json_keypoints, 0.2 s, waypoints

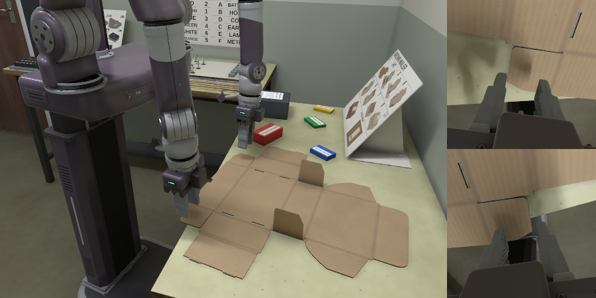R 324 -173 54, -1 12 -99, 0 -99 -12, 36. L 322 173 53, 0 -11 -99, 0 -99 11, 36. Base. Camera 659 -697 549, -37 79 -49, 90 43 1
{"right": {"points": [325.3, -187.8, 172.8, 323.8, -145.4, 57.1, 323.9, -201.0, 50.3]}, "left": {"points": [322.6, 187.0, 172.5, 322.5, 145.4, 56.5, 322.5, 201.0, 50.0]}, "base": [0.0, 0.0, 0.000]}

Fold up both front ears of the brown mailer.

{"right": {"points": [326.2, -185.6, 152.0, 324.7, -143.2, 36.3, 324.7, -198.8, 29.5]}, "left": {"points": [324.3, 187.4, 152.7, 324.2, 145.8, 36.8, 324.3, 201.4, 30.3]}}
